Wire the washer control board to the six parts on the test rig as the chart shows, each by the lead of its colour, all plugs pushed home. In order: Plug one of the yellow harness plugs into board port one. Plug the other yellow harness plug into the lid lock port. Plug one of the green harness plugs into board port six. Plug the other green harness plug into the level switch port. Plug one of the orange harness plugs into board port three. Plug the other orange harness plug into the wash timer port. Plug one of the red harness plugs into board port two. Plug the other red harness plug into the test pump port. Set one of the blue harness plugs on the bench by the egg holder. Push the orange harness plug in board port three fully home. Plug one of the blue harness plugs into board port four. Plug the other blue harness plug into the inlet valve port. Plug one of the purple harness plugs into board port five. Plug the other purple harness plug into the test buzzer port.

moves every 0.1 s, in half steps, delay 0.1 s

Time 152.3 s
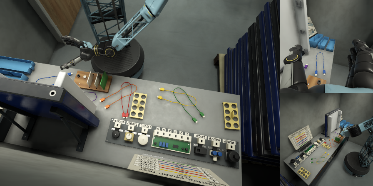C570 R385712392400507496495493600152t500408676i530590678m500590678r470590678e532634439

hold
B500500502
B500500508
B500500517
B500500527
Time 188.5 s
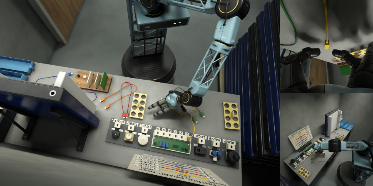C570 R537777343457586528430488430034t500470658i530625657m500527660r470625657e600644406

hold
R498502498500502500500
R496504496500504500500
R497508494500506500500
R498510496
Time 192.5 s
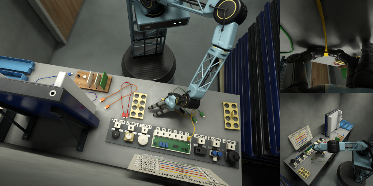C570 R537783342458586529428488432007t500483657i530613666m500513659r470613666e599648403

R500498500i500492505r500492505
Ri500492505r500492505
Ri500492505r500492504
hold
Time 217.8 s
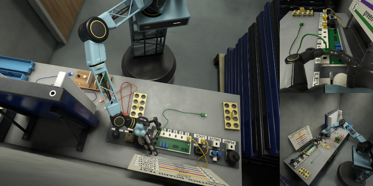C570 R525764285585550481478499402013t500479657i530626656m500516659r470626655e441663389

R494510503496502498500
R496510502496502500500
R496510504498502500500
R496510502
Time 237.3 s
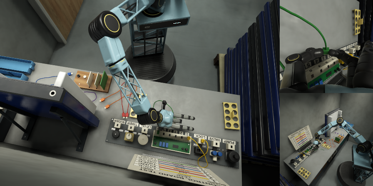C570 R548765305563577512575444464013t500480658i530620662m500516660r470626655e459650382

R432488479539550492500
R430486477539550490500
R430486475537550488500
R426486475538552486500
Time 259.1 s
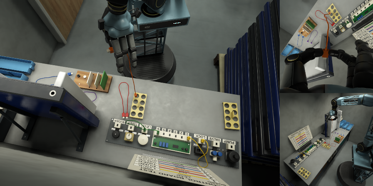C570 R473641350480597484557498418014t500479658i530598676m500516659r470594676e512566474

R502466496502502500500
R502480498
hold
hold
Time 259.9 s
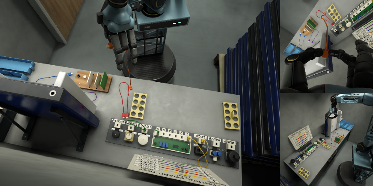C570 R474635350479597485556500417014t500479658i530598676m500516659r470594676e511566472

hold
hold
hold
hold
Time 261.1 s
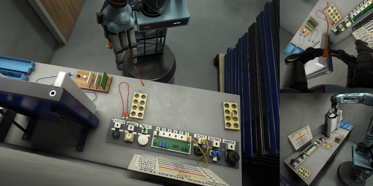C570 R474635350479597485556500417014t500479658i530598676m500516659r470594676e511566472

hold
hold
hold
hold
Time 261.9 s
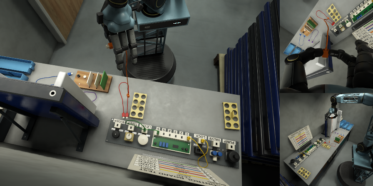C570 R474635350479597485556500417014t500479658i530598676m500516659r470594676e511566472

hold
hold
hold
hold
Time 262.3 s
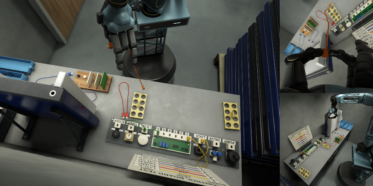C570 R474635350479597485556500417014t500479658i530598676m500516659r470594676e511566472

hold
hold
hold
hold
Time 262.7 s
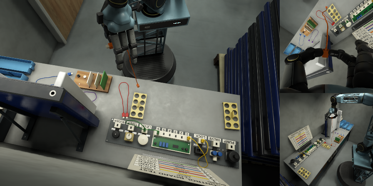C570 R474635350479597485556500417014t500479658i530598676m500516659r470594676e511566472

hold
hold
hold
hold
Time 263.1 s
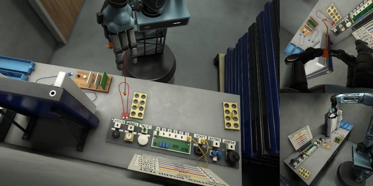C570 R474635350479597485556500417014t500479658i530598676m500516659r470594676e511566472

hold
hold
hold
hold
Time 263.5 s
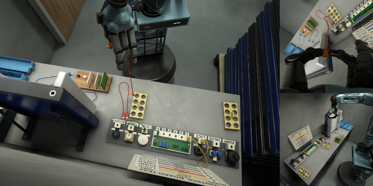C570 R474635350479597485556500417014t500479658i530598676m500516659r470594676e511566472

hold
hold
hold
hold
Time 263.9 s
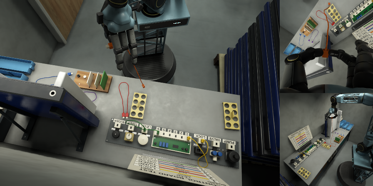C570 R474635350479597485556500417014t500479658i530598676m500516659r470594676e511566472

hold
hold
hold
hold
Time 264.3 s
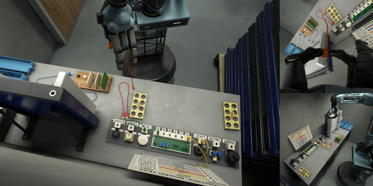C570 R474635350479597485556500417014t500479658i530598676m500516659r470594676e511566472

hold
hold
hold
hold
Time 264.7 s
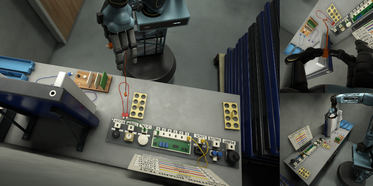C570 R474635350479597485556500417014t500479658i530598676m500516659r470594676e511566472

hold
hold
hold
hold
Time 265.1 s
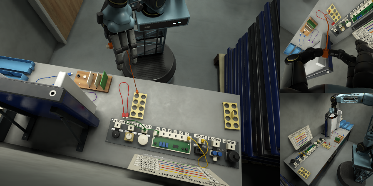C570 R474635350479597485556500417014t500479658i530598676m500516659r470594676e511566472

hold
hold
hold
R514500497500502500500
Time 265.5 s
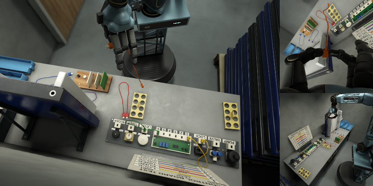C570 R474635350479597485556500417014t500479658i530598676m500516659r470594676e511566472

R529500493500504500500t500519487i500499500m500474484
R549502489498506500500
R562502486498510500500
R578504484498514500500i500498501
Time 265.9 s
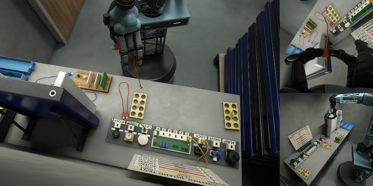C570 R480635348479597485553499415014t500479658i530596676m500516659r470594676e511566472

R590504481498516500500
R600506480498518502500e488504477
R607506478498522502500e483506466
R611506477498526502500
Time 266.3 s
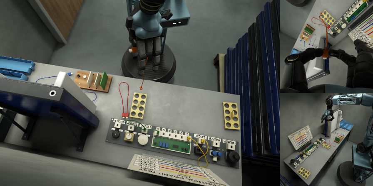C570 R498636344476596486543498410014t500479658i530595677m500516659r470594676e511567469

R617508475498526500500
R598506482498522500500
R576506487498516500500
R561504488500514502500
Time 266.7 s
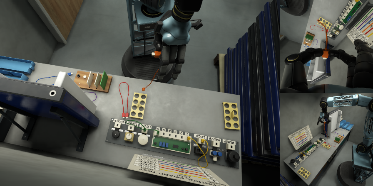C570 R519637340473596489527497404014t500479658i530595677m500516659r470594676e508569459

R563504488500514500500
R566504486500514500500
R565504488500512500500
R568504487498512502500
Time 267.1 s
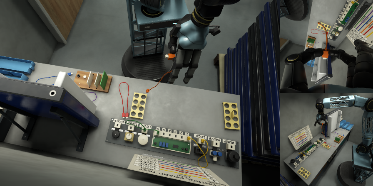C570 R530638338471595492519497402014t500479658i530595677m500516659r470594676e508571451

R568506487500514502500e505518446
R568504487500514502500e507520444
R566504486500514500500e511520447
R565506488498514500500e519520450
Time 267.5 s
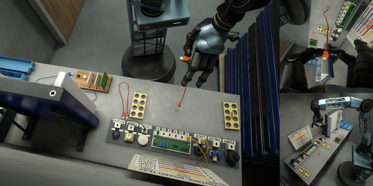C570 R545639335469595494508496400014t500479658i530595677m500516659r470594676e510574440

R569506489500514502500
R586512482500516502500
R605520478500518502500
R609534479498518502500
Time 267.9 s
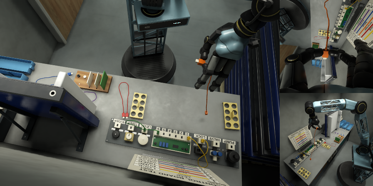C570 R561640332468595497497496400014t500479658i530595677m500516659r470594676e515579429

R598542482498518502500e553544431
R580550486498514502500e546540440
R566558484498510502500e539536452
R549564491498506500500
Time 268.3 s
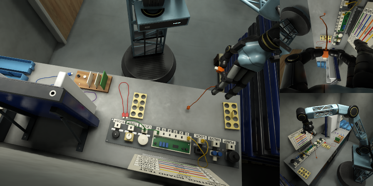C570 R579649328466594500486495401014t500479658i530595677m500516659r470594676e526588415

R533566493498504500500
R510568497
R494568499
R473566505
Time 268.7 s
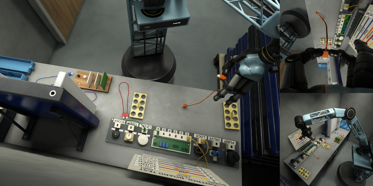C570 R585663326465594500483494402014t500479658i530595677m500516659r470594676e530592410

R455564510498498498500e465488511
R441564512496498498500e456482518
R432564513e456480522
R438558514498500498500e462482520
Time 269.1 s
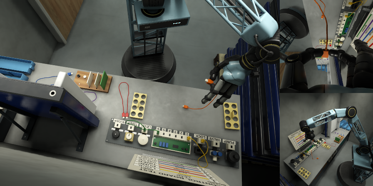C570 R576676328465594499484493402014t500479658i530595677m500516659r470594676e524590411

R448548513
R455542510498500496500
R455544510
R453548509498500496500
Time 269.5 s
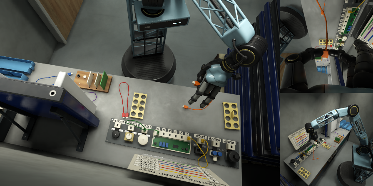C570 R565687330467594498484492402014t500479658i530595677m500516659r470594676e518587415

R455552510499500494500
R455552510499500494500
R455554510499500494500e471496507
R459556510497498494500e469498505
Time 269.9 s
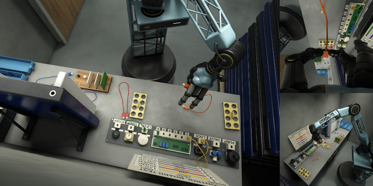C570 R556697332470595497484492402014t500479658i530595677m500516659r470594676e513586418

R461560508497498492500
R463560508497500492500
R465560509497500492500
R469562507497500490500
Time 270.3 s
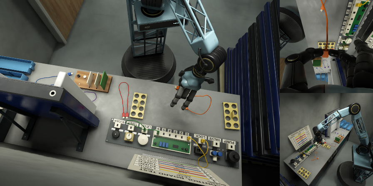C570 R548709334475597495484491402014t500479658i530595677m500516659r470594676e507586418

R471564507497500490500
R473566505497500490500
R477566506497500490500e474514483
R479564506497500490500e472518479
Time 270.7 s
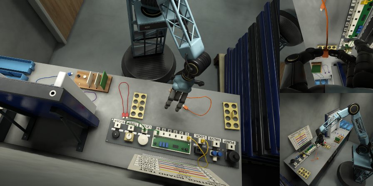C570 R544721335480598493484490402014t500479658i530595677m500516659r470594676e503587417

R480566504499500490500
R483566504497500492500
R483566504497500492500
R485566505497498492500
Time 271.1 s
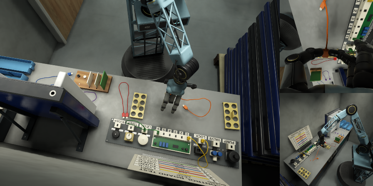C570 R539736336487599492483489402014t500479658i530595677m500516659r470594676e498591412

R485566505e485526472
R486564503499500494500
R485566505497500494500
R483582504497500494500
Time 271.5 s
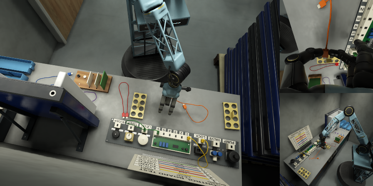C570 R537749336492599491483489402014t500479658i530595677m500516659r470594676e496596406

R483598506497500494500e503544452
R483602504e507548448
R485590505e515544453
R490574503496500500500e522536462
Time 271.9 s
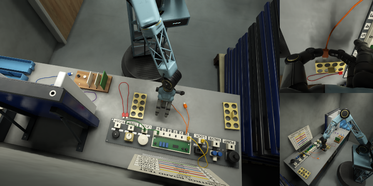C570 R533768337495599489483489402014t500479658i530595677m500516659r470594676e496604398

R494560503e523528470
R494542503
R498528502
R500518500498500502500
